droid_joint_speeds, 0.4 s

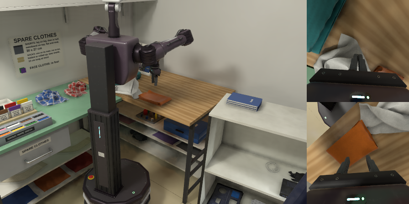R joints 108 32 -119 114 -66 7 35, 420 -118 931, 0 0 -100, 71 70 0, 51. L joints 98 24 -116 81 -65 14 -17, 545 113 900, -1 -8 -100, 25 -96 8, 4. Torso joints 751. Base. Camera -1292 -852 1661, 83 36 -43, 41 -91 2

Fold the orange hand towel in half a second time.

[-0.02, 0.00, -0.03, -0.03, 0.03, -0.02, -0.14, 0.50, 0.01, 0.04, 0.02, 0.07, -0.02, -0.02, 0.07, 0.98, 0.000, 0.000, 0.000, 0.000]
